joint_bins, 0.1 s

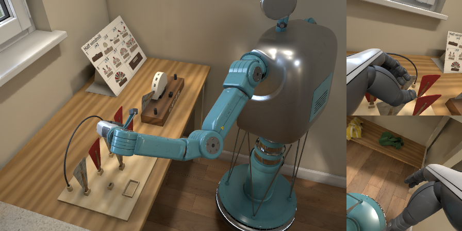R joints -20 13 -26 129 6 -74 19, 223 -82 693, -36 19 -91, 92 26 -30, 96, tips 15 -12 123, 21 106 124, 4 106 125. L joints -12 59 75 69 98 -94 7, 318 653 1046, 39 -70 -59, -87 -50 2, 22, tips 15 -29 124, 21 -65 125, 4 -65 125. Torso joints 268. Base. Camera -353 1062 1736, 53 -55 -65, -73 -68 -2

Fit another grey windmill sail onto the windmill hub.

128 128 128 128 128 128 128 255 128 128 128 128 128 128 128 128 128 129 128 127 124 128 128 123 58 128 128 128 128 128 128 128 128 128 128 128 128 128
